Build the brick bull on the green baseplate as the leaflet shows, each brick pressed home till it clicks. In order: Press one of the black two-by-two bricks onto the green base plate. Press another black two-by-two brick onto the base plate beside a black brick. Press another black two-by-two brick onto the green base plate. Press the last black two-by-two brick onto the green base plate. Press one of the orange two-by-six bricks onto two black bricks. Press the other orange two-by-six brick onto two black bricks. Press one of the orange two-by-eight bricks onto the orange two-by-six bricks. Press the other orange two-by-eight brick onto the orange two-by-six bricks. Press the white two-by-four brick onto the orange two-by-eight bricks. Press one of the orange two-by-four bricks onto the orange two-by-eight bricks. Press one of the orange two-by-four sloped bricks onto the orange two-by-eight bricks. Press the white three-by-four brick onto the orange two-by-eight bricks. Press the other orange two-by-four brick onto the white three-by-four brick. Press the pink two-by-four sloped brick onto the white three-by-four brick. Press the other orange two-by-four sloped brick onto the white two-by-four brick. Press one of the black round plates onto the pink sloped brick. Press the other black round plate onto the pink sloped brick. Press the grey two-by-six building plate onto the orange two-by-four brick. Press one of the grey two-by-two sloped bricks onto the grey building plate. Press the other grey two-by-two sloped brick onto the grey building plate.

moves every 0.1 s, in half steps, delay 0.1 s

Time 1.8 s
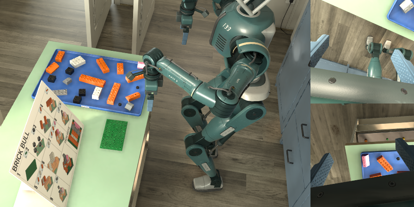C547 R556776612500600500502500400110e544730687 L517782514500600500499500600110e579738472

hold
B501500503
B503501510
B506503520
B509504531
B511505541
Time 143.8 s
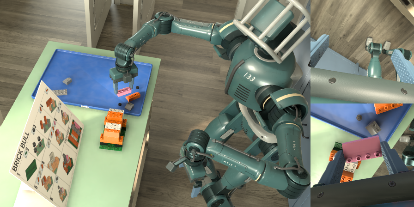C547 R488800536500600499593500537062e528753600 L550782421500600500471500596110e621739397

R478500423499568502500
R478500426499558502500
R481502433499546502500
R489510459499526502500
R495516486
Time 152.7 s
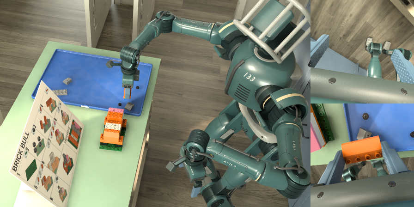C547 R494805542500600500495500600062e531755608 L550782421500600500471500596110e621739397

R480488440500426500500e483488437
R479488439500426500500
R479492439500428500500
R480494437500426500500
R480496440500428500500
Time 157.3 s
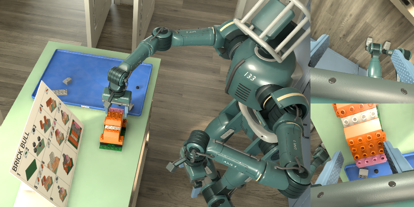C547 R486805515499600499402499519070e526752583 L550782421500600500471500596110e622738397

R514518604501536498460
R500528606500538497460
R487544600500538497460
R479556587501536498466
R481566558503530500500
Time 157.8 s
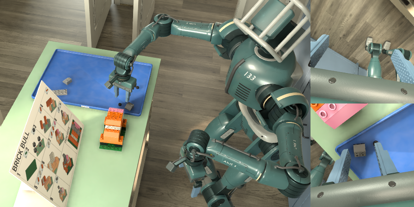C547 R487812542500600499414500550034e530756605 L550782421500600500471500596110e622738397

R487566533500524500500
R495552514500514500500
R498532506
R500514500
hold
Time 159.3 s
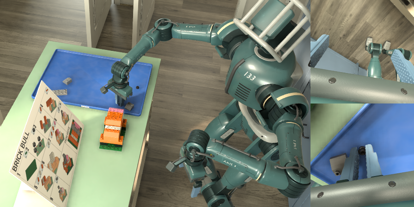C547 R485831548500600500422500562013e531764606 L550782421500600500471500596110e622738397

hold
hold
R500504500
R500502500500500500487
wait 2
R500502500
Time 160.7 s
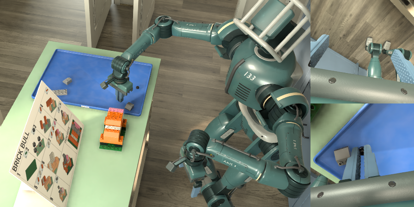C547 R485819547500600500419500559008e530758606 L550782421500600500471500596110e622738397

R505432456500466500500
R507446440500464500500
R508456430500462500500
R508470423500462500500
R510480420500464500500
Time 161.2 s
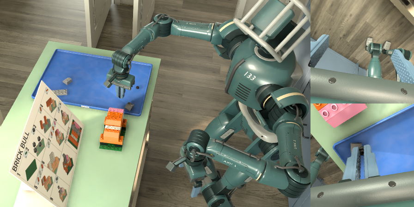C547 R487804533500600500405500530008e527752594 L550782421500600500471500596110e622738397

R510488420500470500500
R510496427500476500500
R505508456498486499500
R501518486
hold
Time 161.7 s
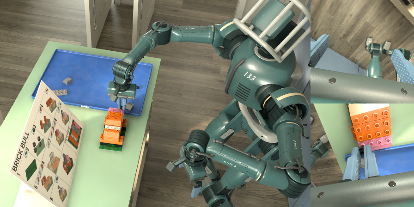C547 R489803516500600500400500509008e526752582 L550782421500600500471500596110e622738397

R500506500
hold
R500500500
hold
R499502502
R499506502
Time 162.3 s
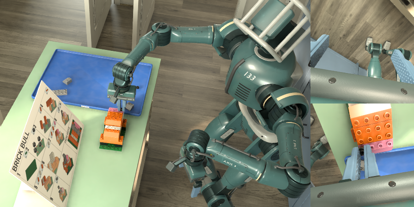C547 R489804516500600499400500510008e526753582 L550782421500600500471500596110e622738397

R500508503
R500508503
R499506502
hold
R498502499
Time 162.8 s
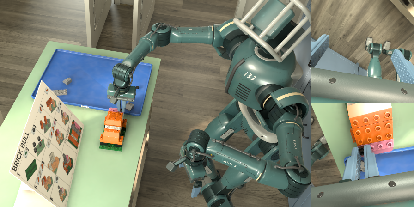C547 R489806517500600499400500510008e526753582 L550782421500600500471500596110e622738397

R501502498
hold
R503502500
R502502501
R500502503
R499504502
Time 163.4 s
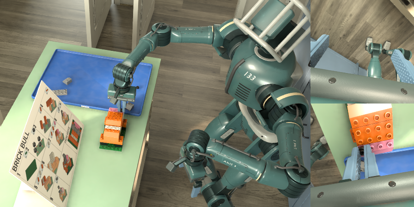C547 R489806517500600499400500510008e526753583 L550782421500600500471500596110e622738397

R500508500
R498510499
R500512500
R500512500
R500516500
hold
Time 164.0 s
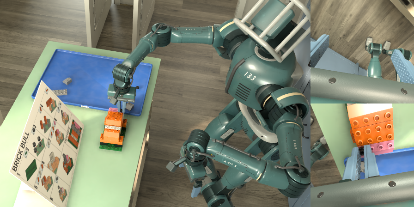C547 R489807517500600499400500510008e526754582 L551782421500600500471500596110e622738397

hold
R500508500
R500502500500500500510
R500500500500500500505
hold
hold
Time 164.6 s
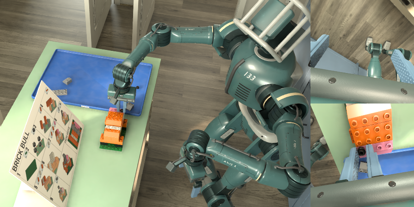C547 R489807517500600499400500510013e526754583 L550782421500600500471500596110e622738397

R500498500
R501484506
R504472515
R511478546
R520492576
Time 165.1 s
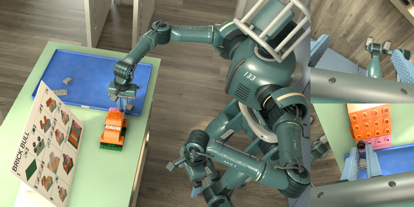C547 R490803519500600499400500510013e526752584 L550782421500600500471500596110e622738397

R524502594498502499500
R524504594
R524508591501502498500e527494591
R526510592503502500500e532496587
R524512594501504498500
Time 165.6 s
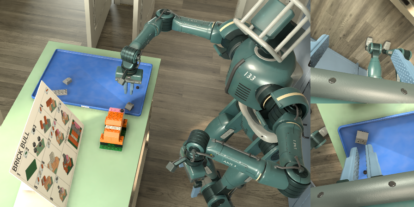C547 R496804546499600499401500511013e532752612 L550782421500600500471500596110e622738397

R524516594
R524524591501502498500
R524530588
R523540583500502500500
R520550573500502500500
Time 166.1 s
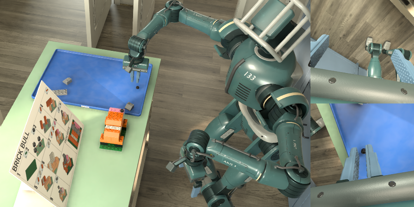C547 R502810567500600499401500513013e542754629 L550782421500600500471500596110e622737397

R515560554
R507564533501502498500
R504550515
R502532504
R500514500
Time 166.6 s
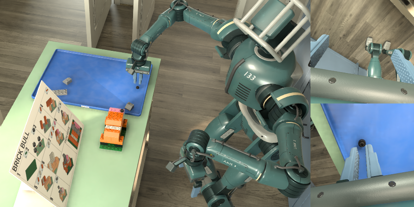C547 R505825578501600500401501515013e549758637 L550782421500600500471500596110e622737397

R498504499
hold
hold
R501506498
R501510498
R501512498
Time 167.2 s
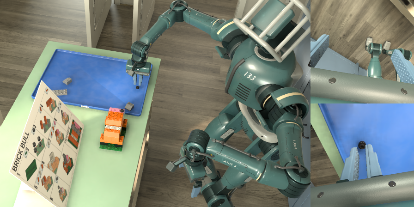C547 R504826577500600500401500515013e549758636 L550782421500600500471500596110e622737397

R500512500
R500518500
R500524500
R501522498
R500516500
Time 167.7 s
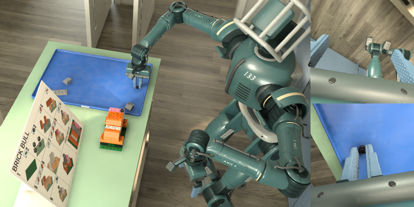C547 R505831577500600500401501515013e549760636 L550782421500600500471500596110e622737397

hold
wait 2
R500504500
R500502500500500500487
hold
hold
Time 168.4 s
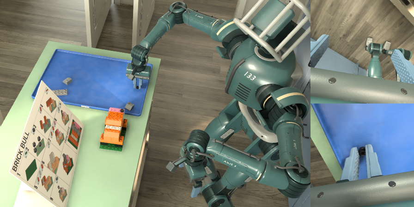C547 R504831577500600500401500515009e549760636 L550782421500600500471500596110e622737397

hold
hold
hold
R502474501
R500442500500502500500
R498410496500508500500e501468506
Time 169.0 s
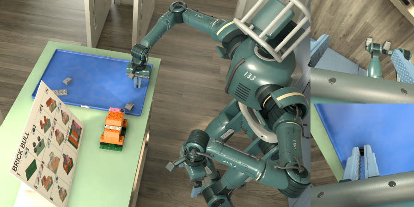C547 R504825577500600500401500515008e549758637 L550782421500600500471500596110e622737397

R499396492500516500500e496466499
R499392479500522500500e487464490
R497400465500526500500e477472477
R496428452500524500500
R496458449500520500500
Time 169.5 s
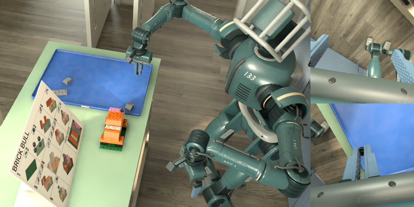C547 R504800570500600500406500534008e545751633 L550782421500600500471500596110e622737397

R497482460500512500500
R498494476
hold
hold
R500500500
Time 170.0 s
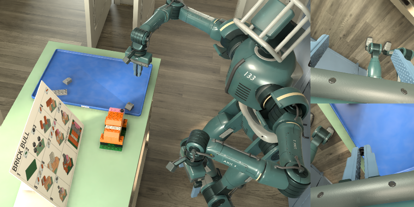C547 R504798564500600500408500539008e542750629 L550782421500600500471500596110e622737397

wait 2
B501497505
B502492513
B503486523
B504480532
B506475540
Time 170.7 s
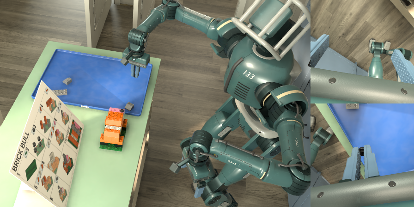C547 R499798561500600500406500533008e533750628 L555782421500600500466500594110e627737402

B507471547
B508468553
B509466557
B509465560
B509464560
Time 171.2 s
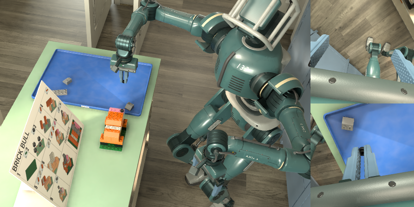C547 R486798549500600500401500514008e507750621 L568782422500600500448500585110e643737418

B509464560
B509465558
B509468554
B508471549
B506474542
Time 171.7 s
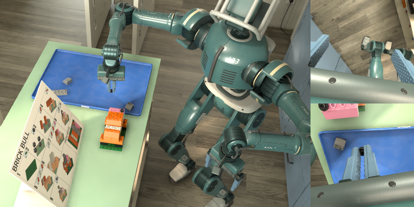C547 R475798534500600500400500493008e481750609 L581782426500600500432500573110e655737437

B504479535
B503484527
B502490517
B501496507
hold
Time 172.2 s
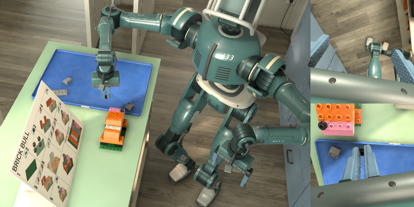C547 R472798527500600500401500485008e470750602 L586782429500600500426500567110e660737446

hold
hold
hold
R509500484500510500500
R519502464500518500500
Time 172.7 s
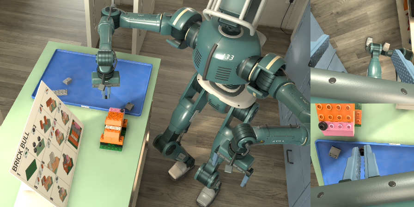C547 R473798526500600500401500487008e471750601 L586782429500600500426500567110e660737446

R525510454500522500500
R523518457500522500500
R515522474499522502500
R506522489499522502500
R501514498500514500500
